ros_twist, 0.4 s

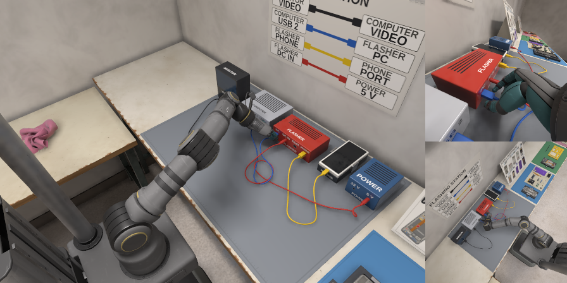R 645 86 41, 55 -1 -84, -3 -100 0, 14, tips 13 21 104, 13 58 105, 6 37 59. Base. Camera 82 -457 796, 35 62 -70, 81 -58 -11

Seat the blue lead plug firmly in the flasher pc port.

twist: {linear: {x: -0.066, y: -0.001, z: 0.087}, angular: {x: 0.00, y: 0.00, z: 0.00}}
gripper: {position: 0.015}
thumb: {thumb_x: 0.000, thumb_y: 0.000, thumb_z: 0.000}
index: {index_x: 0.000, index_y: 0.000, index_z: 0.000}
middle: {middle_x: 0.000, middle_y: 0.000, middle_z: 0.005}
cmd_vel: {linear: {x: 0.000, y: 0.000}, angular: {z: 0.000}}
